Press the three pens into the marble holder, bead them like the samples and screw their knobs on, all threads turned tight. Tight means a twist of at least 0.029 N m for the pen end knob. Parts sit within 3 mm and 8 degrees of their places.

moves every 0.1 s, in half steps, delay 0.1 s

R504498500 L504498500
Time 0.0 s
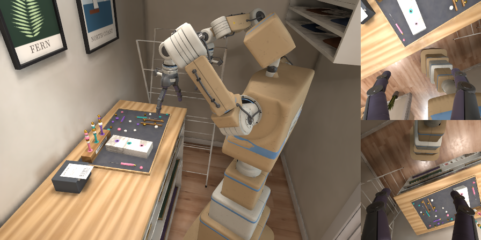C533 R537611517500600500441500419126t500426646i500574647e592538533 L495611455500600500559500581126t500575646i500426647e508536400

R504494500 L504494500
R504484502e490496505 L504484500e488496505
R504472502e485488511 L504470500e483486507
R502460500e485476509 L502458502e483476507
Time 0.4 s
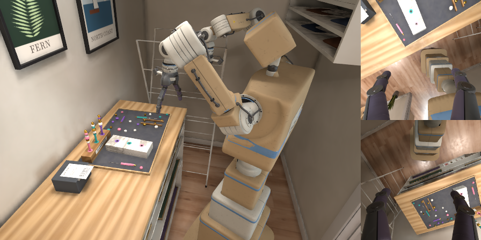C533 R537608517500600500441500419126t500426646i500574647e591536534 L495608455500600500559500581126t500575646i500426647e507534400

R504452500e488470503 L504452502e487470509
R504446500e490466499 L504446500e493466509
R506454500e490468499 L504452500e493466509
R504456500e492466501 L504456500e491466509
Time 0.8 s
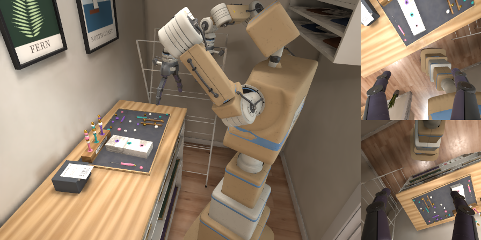C533 R537597517500600500441500419126t500426646i500574647e589528535 L495597455500600500559500581126t500575646i500426647e505526401

R504456502e494464498 L504456502e491468509
R504458500e496464500 L504458500e492466507
R504458500e496462498 L504456500e494464506
R504456500e498460498 L504456500e496462506
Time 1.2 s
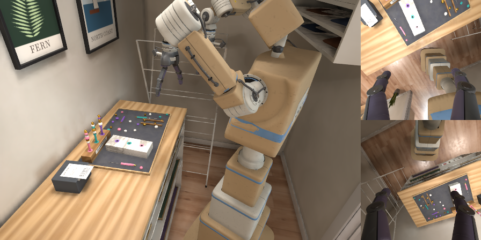C533 R537588517500600500441500419126t500426646i500574647e588520535 L495588455500600500559500581126t500575646i500426647e503519402

R504458500e498460498 L504458502e498460506
R504460500e498462500 L504458502e498460504
R504458502e498462498 L504456502e500460504
R504456502e498460500 L504456500e500460504
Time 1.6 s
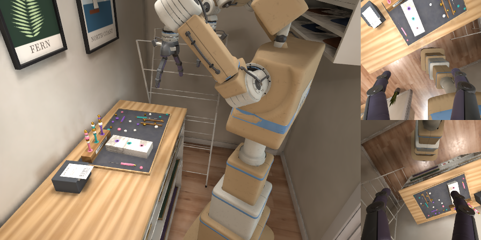C533 R537580517500600500441500419126t500426646i500574647e588513535 L495580455500600500559500581126t500575646i500426647e503512402

R506462500e496462504 L504462500e496462502
R506476500e495472508 L504474500e492472503
R504486502e496486504 L504486502
R504496502
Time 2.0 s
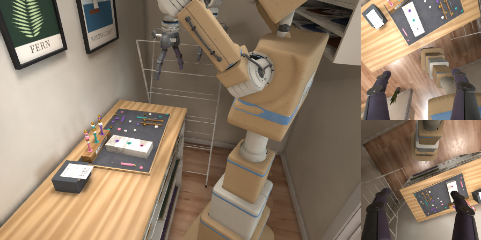C533 R537573517500600500441500419126t500426646i500574647e588504536 L495573455500600500559500581126t500575646i500426647e502503402

hold
hold
hold
L506496500 B500500501
B500501505
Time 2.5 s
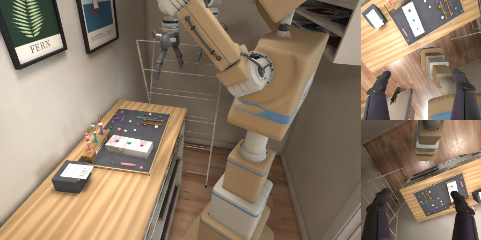C533 R537574517500600500441500419126t500426646i500574647e588504536 L495574455500600500559500581126t500575646i500426647e502503401

B501501512
B501502519
B501503526
B502504533
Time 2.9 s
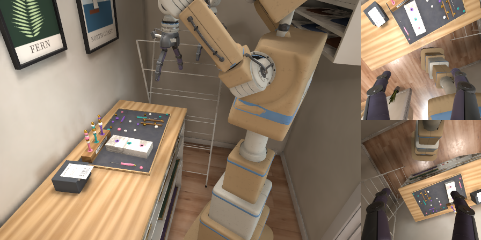C533 R534574514500600500445500417126t500426646i500574647e583504535 L495573451500600500555500583126t500575646i500426647e504503396

B503504539
B503505546
B502506551
B503507558
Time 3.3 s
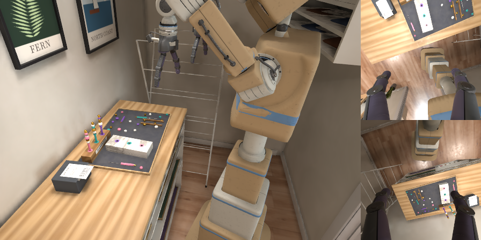C533 R524574504500600500456500410126t500426646i500574647e570504531 L494573437500600500544500590126t500575646i500426647e511503382

B503507562
B504507567
B504508571
B504509573
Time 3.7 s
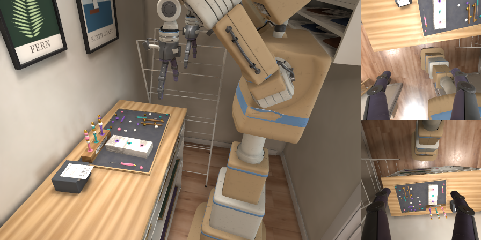C533 R513573487500600500474500403126t500426646i500574647e552504522 L497573415500600500526500597126t500575646i500426647e525503364

B504509577
B504509578
B504509580
B504510584
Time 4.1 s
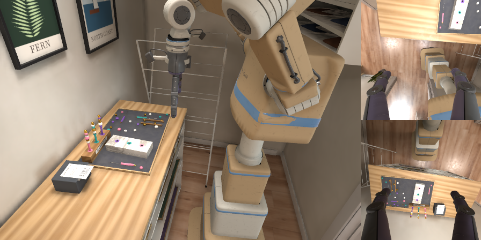C533 R505574467500600500495500400126t500426646i500574647e538504511 L504573393500600500505500600126t500575646i500426647e539503351

B504509582
B504509582
B504510581
B504510580
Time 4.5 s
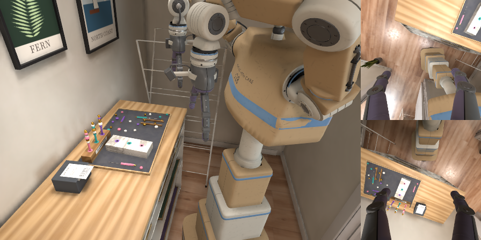C533 R502574437500600500523500403126t500426646i500574647e519504486 L521573366500600500477500597126t500575646i500426647e570503335

B504509580
B504508578
B504508574
B504508570
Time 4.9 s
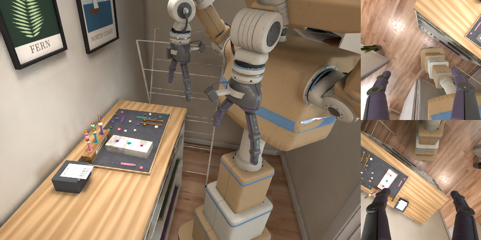C533 R505574412500600501546500411126t500426646i500574647e510504464 L541573347500600500454500589126t500575646i500426647e595503329

B503508566
B503507561
B503506556
B503506551
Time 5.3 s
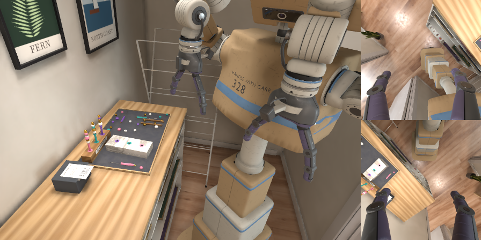C533 R512573393500600501563500422126t500426646i500574647e507504446 L560573336500600500437500578126t500575646i500426647e616503329

B502505545
R500498504 B502504538
B502504532
B502503525
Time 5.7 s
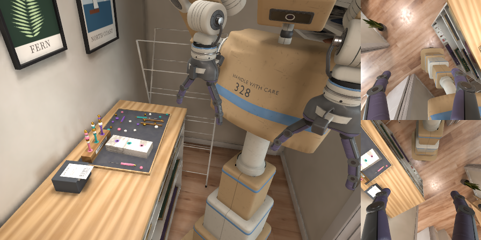C533 R519573381500600500572500431126t500426646i500574647e507504433 L574573332500600500428500569126t500575646i500426647e630503332

B501502518
B500501511
B501499504
B505492501
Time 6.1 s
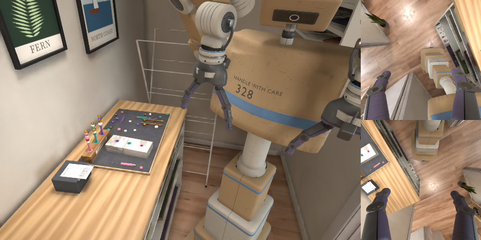C533 R522573377500600500576500435126t500426646i500574647e507504430 L580573330500600500424500565126t500575646i500426647e633503333

B511480500
B515472500
B514474500
B507486499
